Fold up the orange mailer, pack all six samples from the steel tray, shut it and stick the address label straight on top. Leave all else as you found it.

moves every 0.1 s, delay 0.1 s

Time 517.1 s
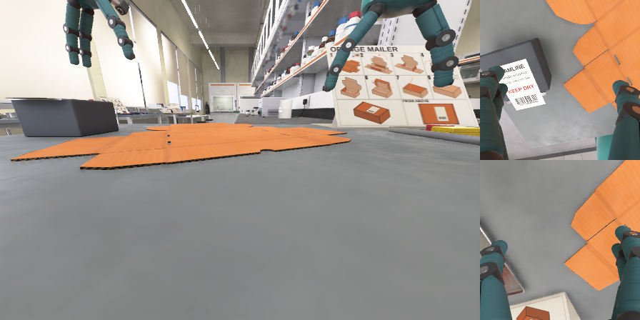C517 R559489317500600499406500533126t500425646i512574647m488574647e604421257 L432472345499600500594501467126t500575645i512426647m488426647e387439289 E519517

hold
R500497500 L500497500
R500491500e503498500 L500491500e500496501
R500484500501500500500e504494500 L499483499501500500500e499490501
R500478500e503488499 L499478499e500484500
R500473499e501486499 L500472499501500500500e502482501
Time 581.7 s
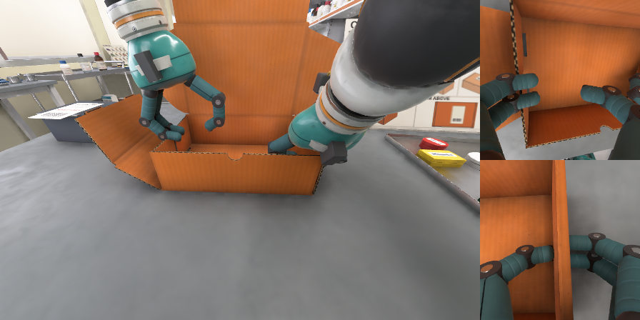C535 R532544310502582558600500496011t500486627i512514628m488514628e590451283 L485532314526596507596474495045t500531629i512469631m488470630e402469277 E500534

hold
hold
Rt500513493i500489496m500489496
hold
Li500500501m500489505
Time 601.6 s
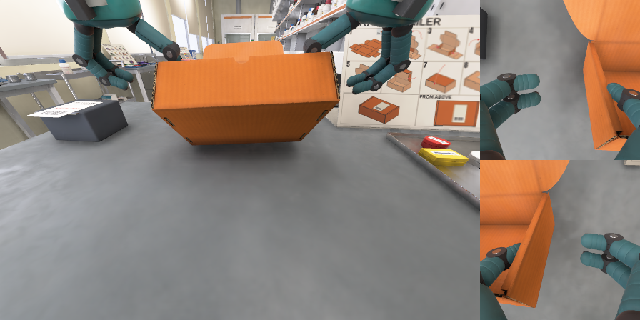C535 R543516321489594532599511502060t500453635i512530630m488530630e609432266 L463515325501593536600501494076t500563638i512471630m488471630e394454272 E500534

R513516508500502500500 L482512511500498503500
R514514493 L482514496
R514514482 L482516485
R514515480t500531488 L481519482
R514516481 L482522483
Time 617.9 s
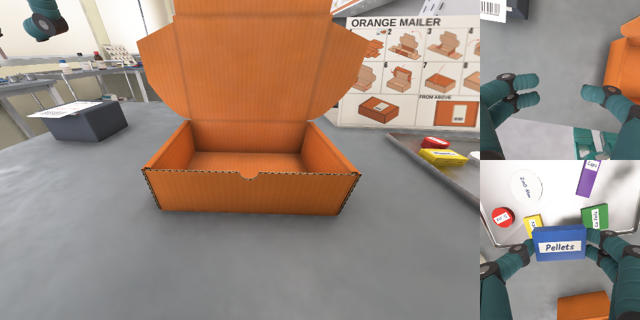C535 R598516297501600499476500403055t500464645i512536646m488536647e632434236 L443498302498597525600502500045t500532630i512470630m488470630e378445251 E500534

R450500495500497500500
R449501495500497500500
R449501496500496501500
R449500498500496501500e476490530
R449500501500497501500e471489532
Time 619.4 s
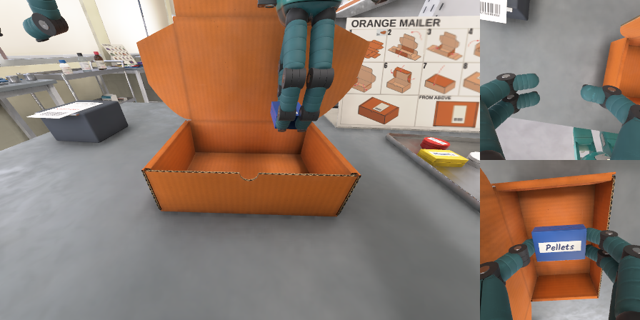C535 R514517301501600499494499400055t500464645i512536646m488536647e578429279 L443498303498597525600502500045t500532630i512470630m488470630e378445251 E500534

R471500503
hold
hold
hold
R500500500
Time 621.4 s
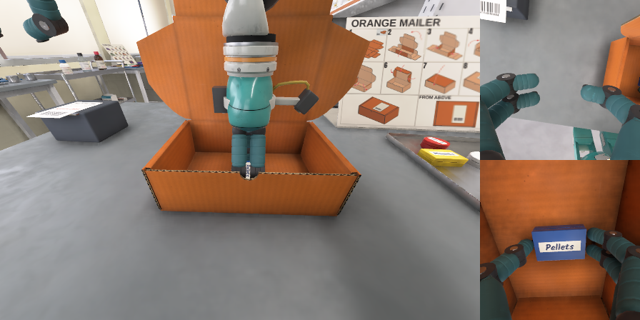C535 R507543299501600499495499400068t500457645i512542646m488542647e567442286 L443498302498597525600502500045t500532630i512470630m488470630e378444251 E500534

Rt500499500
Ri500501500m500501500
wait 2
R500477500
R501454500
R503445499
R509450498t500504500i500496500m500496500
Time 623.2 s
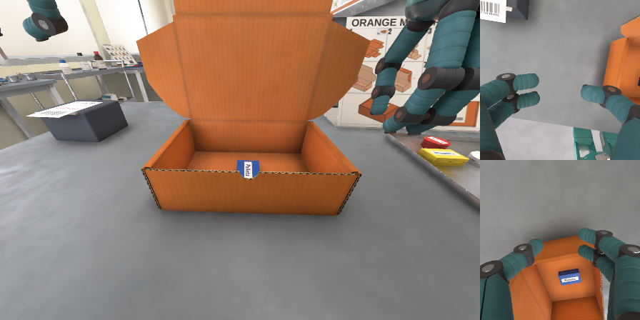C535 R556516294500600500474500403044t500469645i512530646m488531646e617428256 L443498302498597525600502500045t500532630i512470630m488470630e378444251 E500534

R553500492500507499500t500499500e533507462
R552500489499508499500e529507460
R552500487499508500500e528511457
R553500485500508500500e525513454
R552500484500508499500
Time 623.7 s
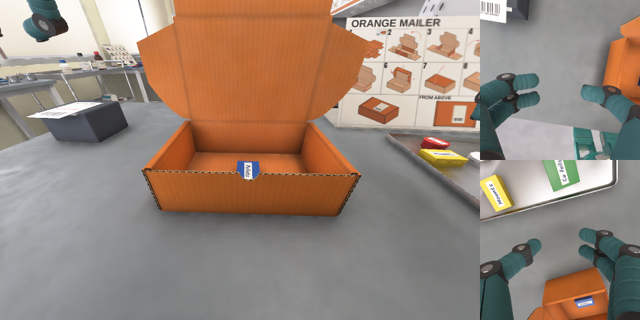C535 R585516288500600499461499408046t500468645i512531646m488531647e633434232 L443498302498597525600502500045t500532630i512470630m488470630e378444251 E500534

R551500484500508499500
R552501484500508499500
R550506485500508499500
R543520490500508499500
R533532494499507500500
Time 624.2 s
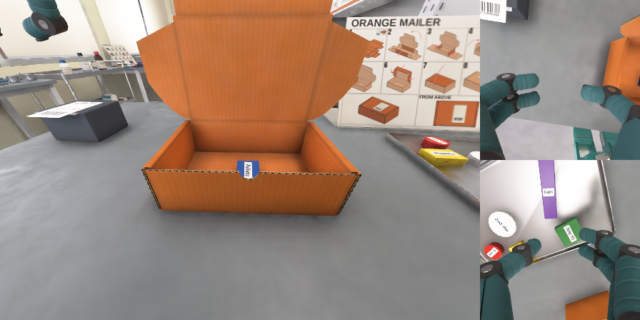C535 R613518280500600500447500415046t500468645i512531646m488531647e640442212 L443498302498597525600502500045t500532630i512470630m488470630e378444251 E500534

R518523497499504499500
R505507500
R500500501
R500500500501500500500
R500500500
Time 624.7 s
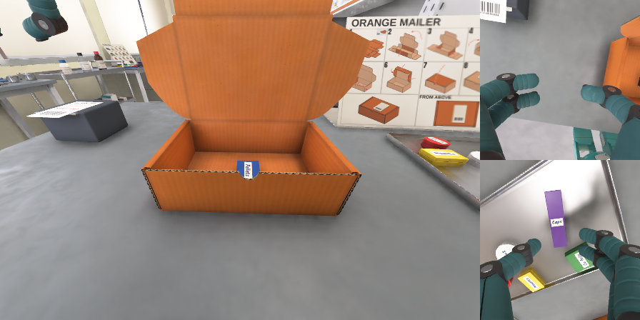C535 R620526279501600499443499418046t500468645i512531646m488531647e640442211 L443498302498597525600502500045t500532630i512470630m488470630e378444251 E500534

hold
hold
hold
R504518500500496500500
R508535500500493500500
R507536499
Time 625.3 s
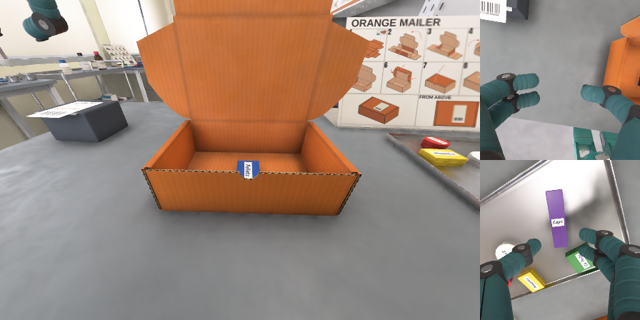C535 R621531279501600499446500416046t500468645i512531646m488531647e640442214 L443498302498597525600502500045t500532630i512470630m488470630e378444251 E500534

R503527500500498500500
R501518500
R500511500
hold
hold
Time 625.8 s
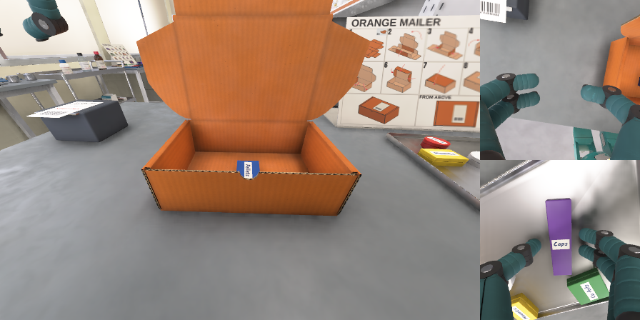C535 R622542278501600499449500414046t500468645i512531646m488531647e639442218 L443498302498597525600502500045t500532630i512470630m488470630e378444251 E500534

R500501500t500504500i500496500m500496500
Rt500505500i500495500m500495500
Rt500505500
Rt500505500i500495500m500495500
Rt500505500i500495500m500495500
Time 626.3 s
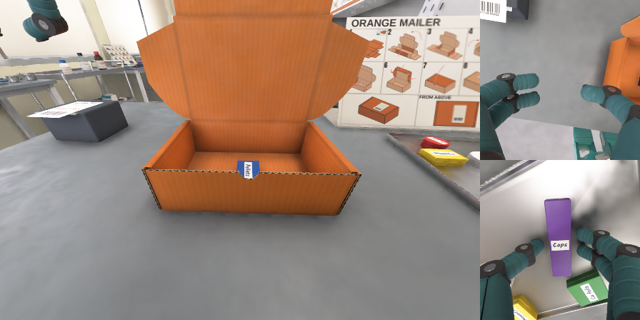C535 R622542278501600499449500414037t500473645i512526646m488528646e639442219 L443498303498597525600502500045t500532630i512470630m488470630e378444251 E500534

Rt500505500
R500500500t500505500i500495500m500495500
Rt500505500i500496500m500496500
Rt500505500i500496500m500496500
Rt500499500i500501500m500496500
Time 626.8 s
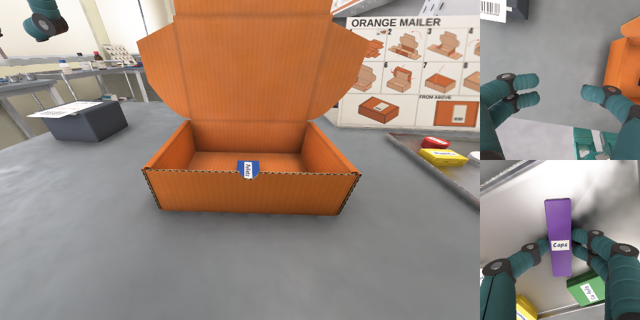C535 R622542278501600499449500414024t500480646i512521647m488522646e639442218 L443498302498597525600502500045t500532630i512470630m488470630e378444251 E500534

Rt500501500i500499500m500501500
Rt500506498i500496499m500497499
Rt500512496i500492498m500494498
Rt500514495i500489497m500490497
hold
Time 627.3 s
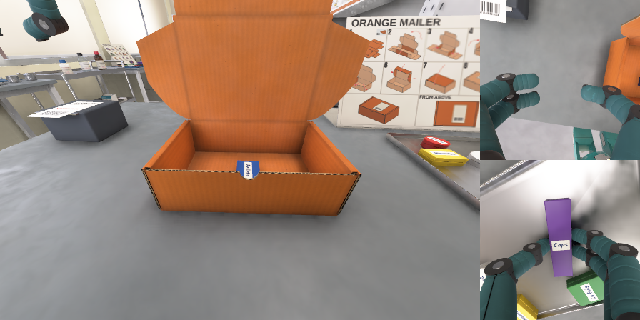C535 R622542278501600499449500414022t500482645i512520647m488521646e639442218 L443498302498597525600502500045t500532630i512470630m488470630e378444251 E500534

Ri500489496m500490497
hold
hold
R500478500
R500455500
R497446500500498500500
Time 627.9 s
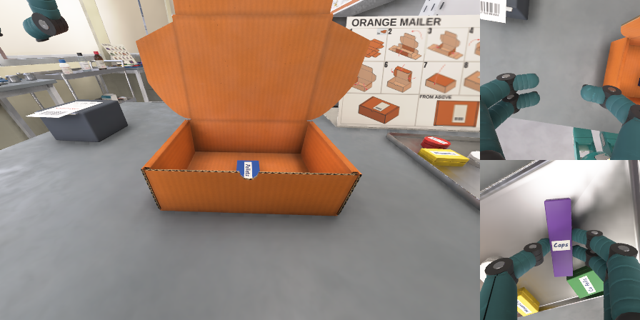C535 R622536278501600499449500414021t500482645i512520646m488520646e640442216 L443498303498597525600502500045t500532630i512470630m488470630e378444251 E500534

R492450502499495500500
R476465507499486500500
R461480513499478500500
R452491515499474500500
R449498516500473500500
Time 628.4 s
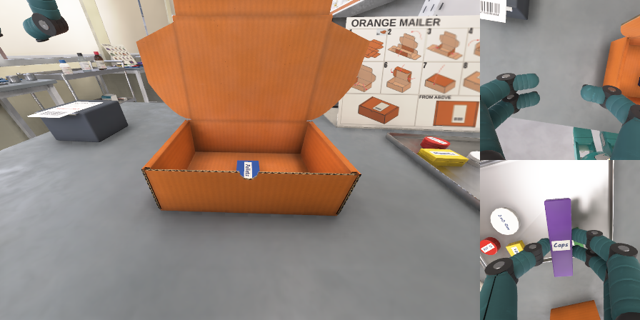C535 R609516282501600499472499404021t500482645i512520646m488520646e639440214 L443498302498597525600502500045t500532630i512470630m488470630e378444251 E500534

R449501516500473500500
R449500515500474501500
R449500515500474501500
R449501515500474500500
R448501513500474500500e474491543
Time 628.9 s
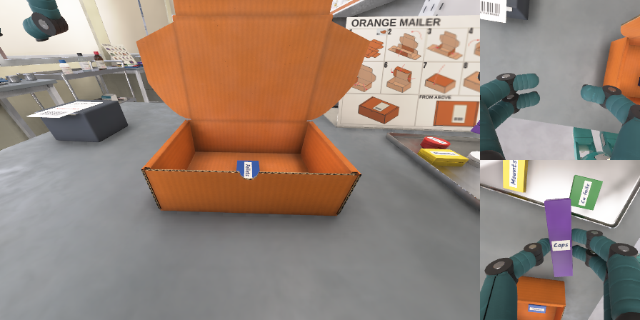C535 R581516291501600499522499403021t500482645i512520646m488520646e632436237 L443498302498597525600502500045t500532630i512470630m488470630e378444251 E500534

R447500511500474501500
R448499509500474501500
R448500507500474501500
R447500506500474500500
R447500506500474500500
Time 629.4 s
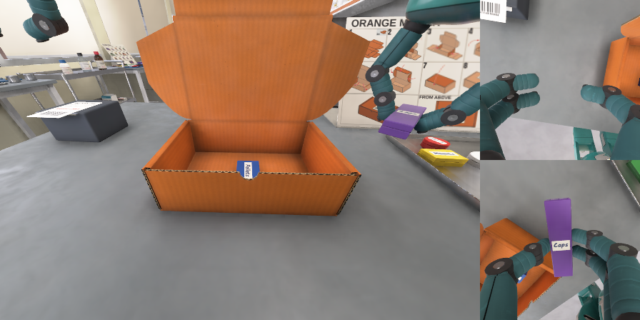C535 R549517296501600499570499429021t500482645i512520646m488520646e612433264 L443498302498597525600502500045t500532630i512470630m488470630e378444251 E500534

R447500505500474500500e460499530
R447501505500473501500e457500527
R448500506500474501500
R448499506500474500500
R448501505500474500500
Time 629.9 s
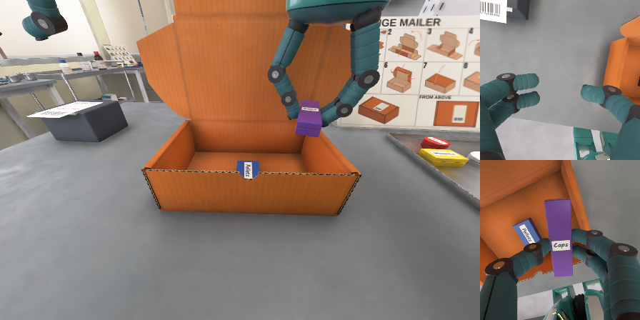C535 R520517300501600499596499472021t500482645i512520646m488520646e588435279 L443498302498597525600502500045t500532630i512470630m488470630e378444251 E500534

R451500505500476501500
R470500503500485501500
hold
R501500500
hold
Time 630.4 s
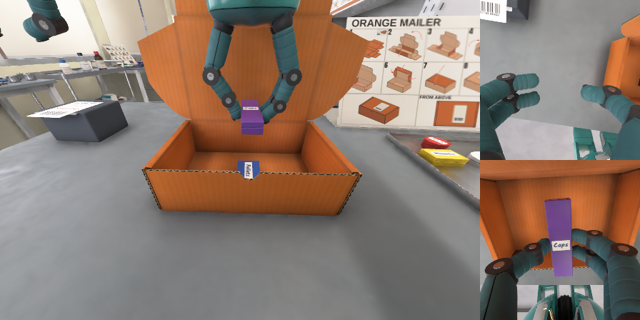C535 R507517301501600499600499496021t500482645i512520646m488520646e576437283 L443498302498597525600502500045t500532630i512470630m488470630e378444251 E500534

hold
hold
R499518499
R498535497e493515506
R498543496
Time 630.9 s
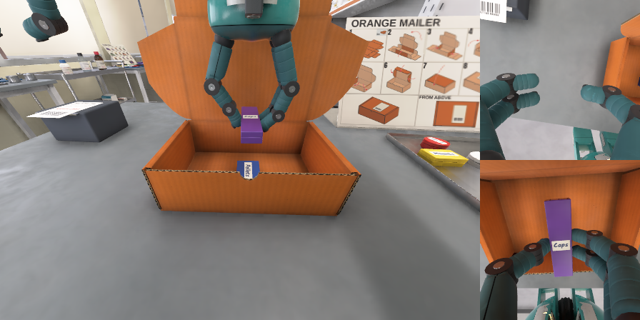C535 R506525300501600499600499495021t500482645i512520646m488520646e575441285 L443498303498597525600502500045t500532630i512470630m488470630e378444251 E500534

R498539497
R499529498
R500517499t500509497i500492498m500492498
R500508500t500503499i500497499m500497499
Rt500499500i500501500m500501500
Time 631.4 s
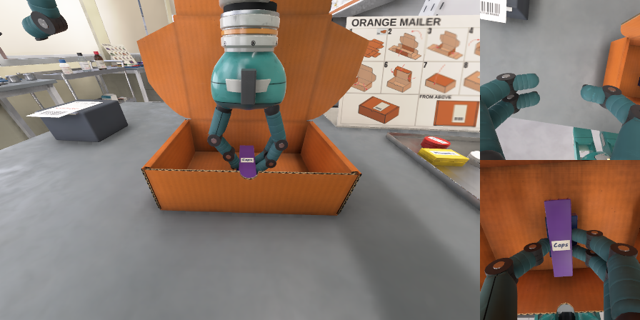C535 R506538299500600499600500495021t500482645i512520647m488520646e573448287 L443498302498597525600502500045t500532630i512470630m488470630e378444251 E500534

Rt500498500i500502500m500502500
Rt500497500i500503500m500503500
Rt500496500i500504500m500504500
Rt500493500i500505500m500505500
Rm500503500
hold
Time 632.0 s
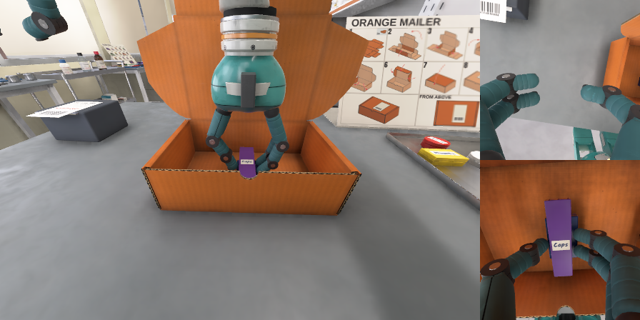C535 R506538299500600499600500495034t500474646i512526647m488526646e573448287 L443498303498597525600502500045t500532630i512470630m488470630e378444251 E500534

hold
hold
hold
R500477500
R502454500
R510449499
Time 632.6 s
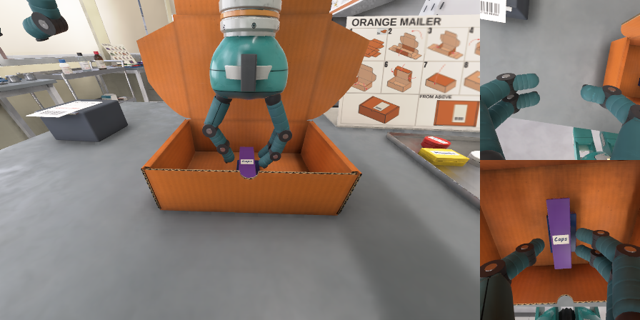C535 R506528299500600500600500495037t500472646i512527647m488527646e575443285 L443498302498597525600502500045t500532630i512470630m488470630e378444251 E500534

R521458497t500496500i500504500m500504500e523473487
R536474496500503499500t500488500i500512500m500512500
R548490495500507499500t500481500i500519500m500520500
R554499494499514500500t500484500m500516500
R554500494499520500500
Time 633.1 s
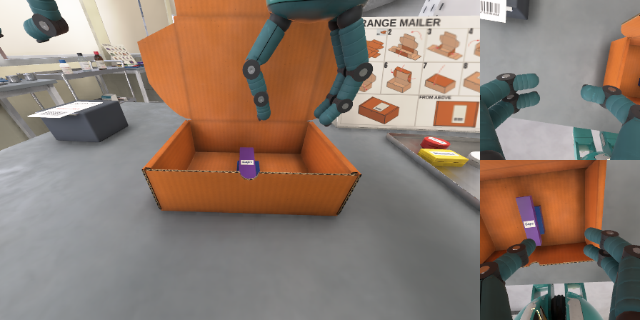C535 R527516297500600500599500484071t500455646i512543647m488543647e595435276 L443498303498597525600502500045t500532630i512470630m488470630e378444251 E500534

R554500494500522500500
R554500494500522500500e541496469
R554500495500523499500
R553500495500522499500
R554500496500522500500
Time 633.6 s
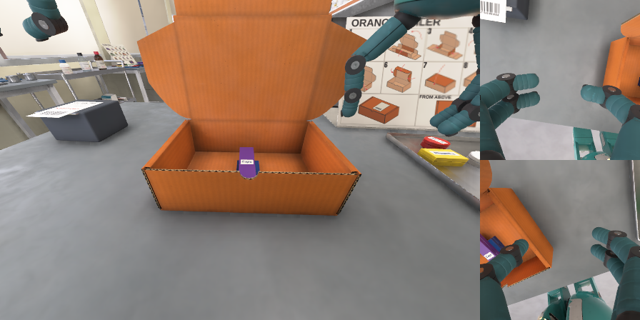C535 R556516294500600500583500444077t500452646i512546647m488546647e618434258 L443498303498597525600502500045t500532630i512470630m488470630e378444251 E500534

R554500498500522500500
R553499504499522499500
R553500510499523499500e517502473
R552500514500523499500
R551499516501522500500
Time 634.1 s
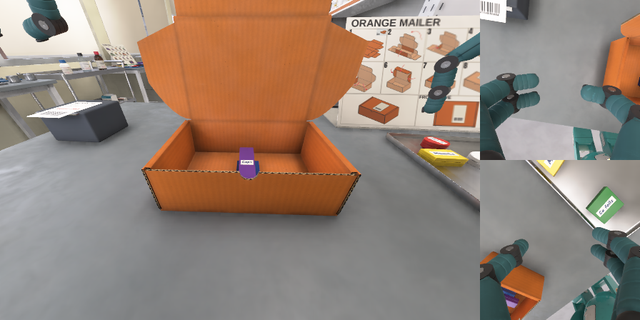C535 R586516297500600499552499414077t500452646i512546647m488547647e631437241 L443498302498597525600502500045t500532630i512470630m488470630e378444251 E500534

R551500516500522500500
R551500517500522499500
R551502517500522499500
R549506514500522499500
R543520510500522499500e501504502
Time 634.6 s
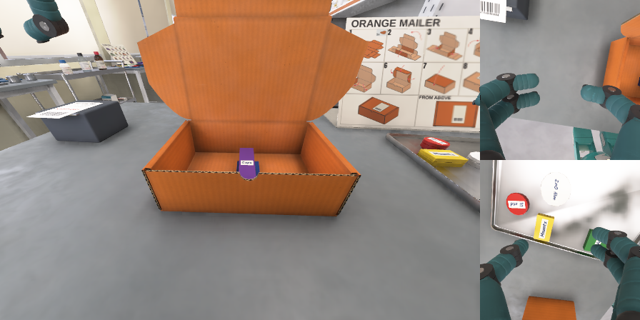C535 R614517306500600499511499401077t500452646i512546647m488547647e634440236 L443498302498597525600502500045t500532630i512470630m488470630e378444251 E500534

R533531505501521500500
R518523502501513500500
hold
R500500500
hold
